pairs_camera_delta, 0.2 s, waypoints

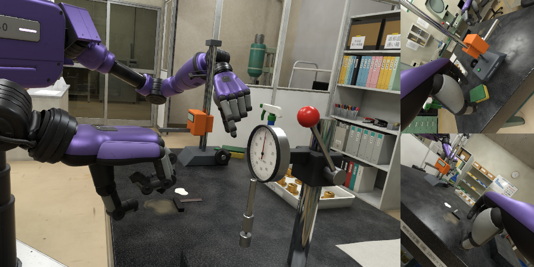R -113 147 658, 28 85 46, 78 -48 41, 25, tips 28 46 196, 29 118 198, 10 76 130, -17 70 115, -37 68 104. L 125 -17 1228, 19 96 19, -10 -17 98, 52, tips 27 -28 218, 27 -136 219, 11 -76 130, -17 -70 116, -37 -68 104. Camera 360, 10 -97 -23

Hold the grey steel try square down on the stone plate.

R: position x=+0 y=+1 z=+1 rotation rx=+0.2 ry=+0.0 rz=+0.4 grip=+1 thumb thumb_x=+0 thumb_y=+0 thumb_z=+0 index index_x=+0 index_y=+0 index_z=+0 middle middle_x=+0 middle_y=+0 middle_z=+0 ring ring_x=+0 ring_y=+0 ring_z=+0 little little_x=+0 little_y=+0 little_z=+0 | L: position x=+13 y=+25 z=-8 rotation rx=+0.5 ry=+0.9 rz=-1.1 grip=+1 thumb thumb_x=+0 thumb_y=+0 thumb_z=+0 index index_x=+0 index_y=+0 index_z=+0 middle middle_x=+0 middle_y=+1 middle_z=+0 ring ring_x=+0 ring_y=+0 ring_z=+0 little little_x=+0 little_y=+0 little_z=+0
